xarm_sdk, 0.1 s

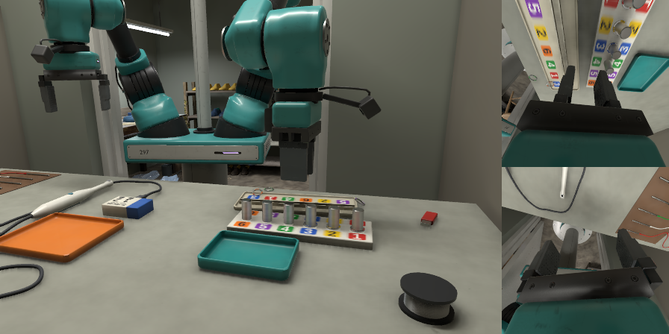R 566 -100 172, 0 0 -100, 31 -95 0, 94. L 717 350 81, 0 0 -100, 97 -23 0, 34. Camera 1236 352 217, -96 -14 -25, -14 99 -2
right.set_servo_cartesian([565.7, -100.1, 171.7, -179.9, -0.1, 18.1])
right.set_gripper_position(850)
left.set_servo_cartesian([716.8, 350.3, 81.0, 179.7, 0.0, 76.8])
left.set_gripper_position(306)

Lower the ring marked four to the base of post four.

right.set_servo_cartesian([565.7, -100.2, 171.6, -180.0, -0.1, 18.1])
left.set_servo_cartesian([671.3, 331.9, 81.0, 179.7, 0.0, 73.2])
